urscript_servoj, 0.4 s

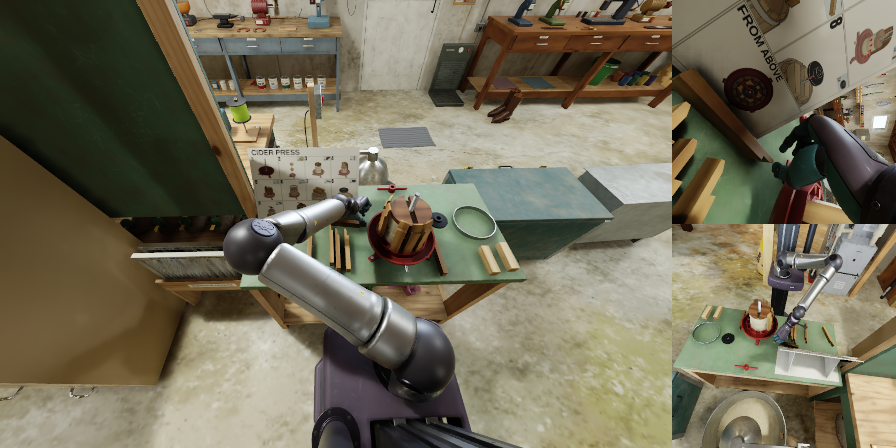R joints -61 70 -60 103 46 13 -9, 570 25 57, -7 -50 -87, 99 -13 0, 8, tips 15 31 124, 15 63 125, 6 44 75, -10 40 66, -21 39 60. Torso joints 696. Base. Camera 15 153 773, 59 -2 -81, -3 -100 0
servoj([-1.0647, 1.2207, -1.0472, 1.8059, 0.7987, 0.2277, -0.1644])
rq_move(234)
set_thumb([0.015, 0.031, 0.124])
set_index([0.015, 0.063, 0.125])
set_middle([0.006, 0.044, 0.075])
set_ring([-0.010, 0.040, 0.066])
set_little([-0.021, 0.039, 0.060])
set_torso([0.696])
set_base([0.000, 0.000, 0.0000])

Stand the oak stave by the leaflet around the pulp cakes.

servoj([-1.0289, 1.2742, -0.9840, 1.7851, 0.8190, 0.1692, -0.1458])
rq_move(248)
set_thumb([0.015, 0.035, 0.124])
set_index([0.016, 0.059, 0.125])
set_middle([0.006, 0.044, 0.074])
